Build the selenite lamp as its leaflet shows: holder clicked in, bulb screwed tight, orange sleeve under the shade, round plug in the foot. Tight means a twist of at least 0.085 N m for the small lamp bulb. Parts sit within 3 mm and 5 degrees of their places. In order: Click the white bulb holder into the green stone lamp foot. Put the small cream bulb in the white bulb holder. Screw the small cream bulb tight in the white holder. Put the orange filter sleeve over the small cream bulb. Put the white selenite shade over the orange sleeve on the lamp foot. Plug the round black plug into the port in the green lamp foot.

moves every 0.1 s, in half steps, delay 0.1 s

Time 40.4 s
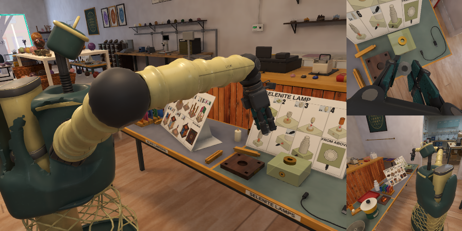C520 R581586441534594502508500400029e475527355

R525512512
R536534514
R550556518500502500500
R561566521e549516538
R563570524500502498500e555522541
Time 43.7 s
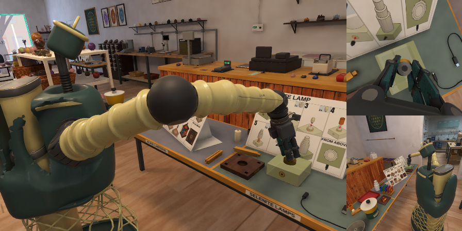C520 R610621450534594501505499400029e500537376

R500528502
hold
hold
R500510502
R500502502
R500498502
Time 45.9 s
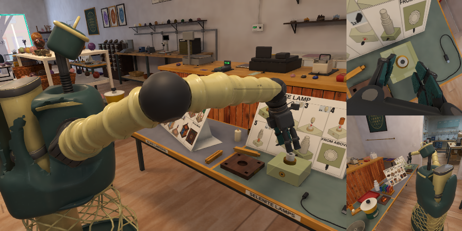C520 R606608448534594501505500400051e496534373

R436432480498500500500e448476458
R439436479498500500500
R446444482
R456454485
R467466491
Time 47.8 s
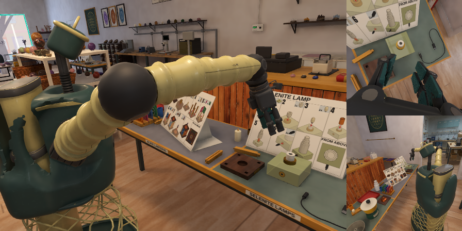C520 R587587441535594501505499400051e478526359

B500500509
B500500516
B500500523
R499498504 B500500529
B500500536
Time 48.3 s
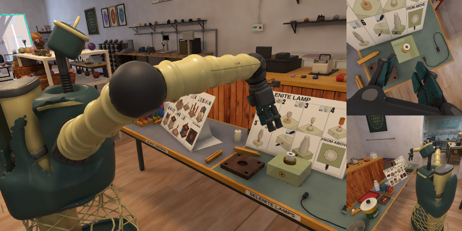C520 R589587451535594502510499400051e484526364

R499500504 B500500542
B500500548
B500500553
R500498502 B500500558
R499498504 B500500563
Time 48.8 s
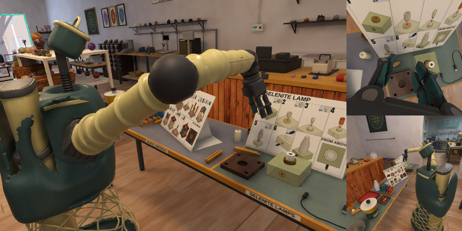C520 R592587488534594508526499403051e503526385

B500500568
B500500572
B500500576
B500500578
R498498502500498498500 B500500580
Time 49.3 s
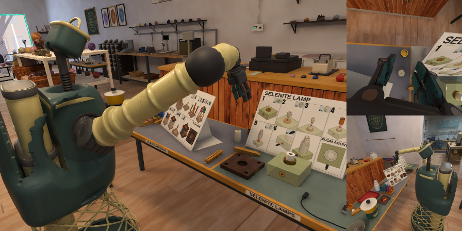C520 R585587545531594516550499413051e526525423

R498498502 B500500583
R498498502500500500500 B500500584
B500500585
B500500585
B500500585
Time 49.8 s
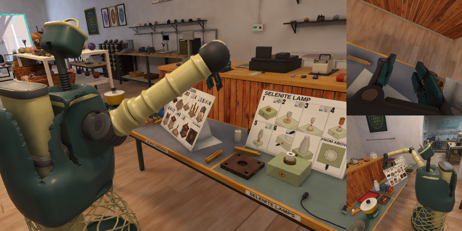C520 R558587608524594525574499433051e539525473

B500500585
B500500583
R498500500 B500500581
B500500579
B500500576
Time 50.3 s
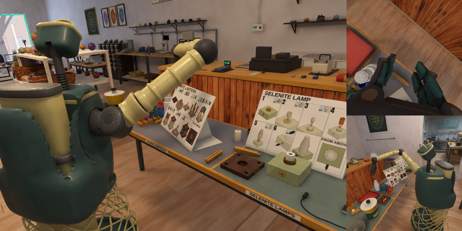C520 R512587660515594531592499460051e536525526

B500500573
B500500569
B500500564
R500498498 B500500559
B500500554
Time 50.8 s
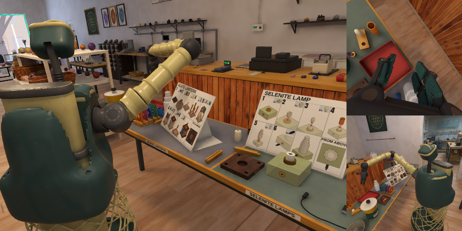C520 R461587691506594534599499486051e520525569

B500500549
B500500544
R500500498 B500500538
R502498498 B500500531
R502498498 B500500524
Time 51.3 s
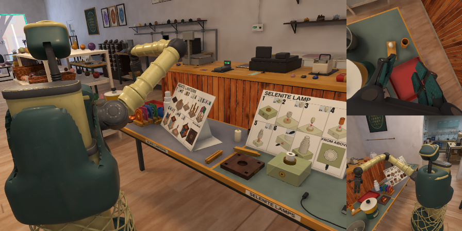C520 R424587703500594535600498503051e504525593

B500500518
R502500498 B500500511
hold
hold
hold
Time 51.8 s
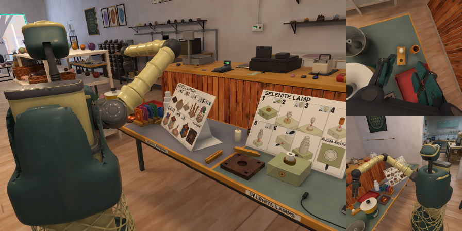C520 R412587706498594535600499509051e498526601

hold
R494514511495512503495
R492530523491528509500
R489540533486542512500
R489540533484550514500
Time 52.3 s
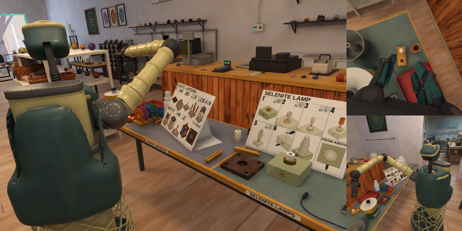C520 R412590708498595532600502499046e495525603

R489538531484554514500e458506538
R490536529484558514500e460510538
R492536529484558512500e456508538
R492536529483558507500e452506537
R488538528483558506500
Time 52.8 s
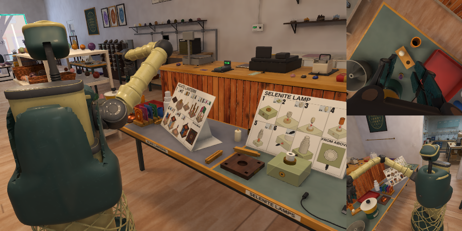C520 R409601717499599517586510449046e483527613

R487538530483556504500
R490540527486550502500
R493540521490542502500
R496538512494528501500
R497530504496516499500
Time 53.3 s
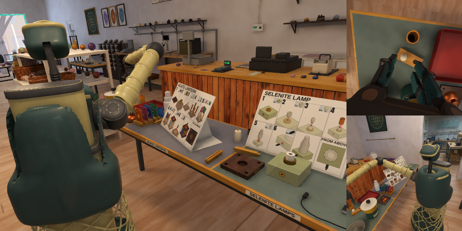C520 R407612724500600502551502414046e469530623

R498516500
hold
hold
hold
R500520500e507514505
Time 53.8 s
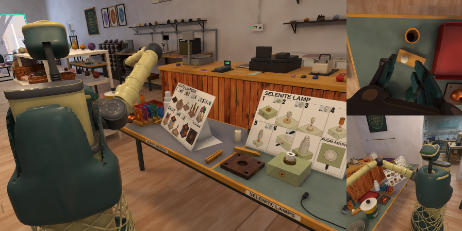C520 R406616725500600500545500411046e468531625

R500542500
R502560500
R500564500500500502500
R498556498
R498546498
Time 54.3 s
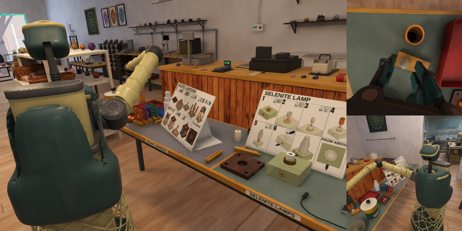C520 R407627725500600500545500411046e468536627

R498534498
R500522498
R500512500
R498504502
hold
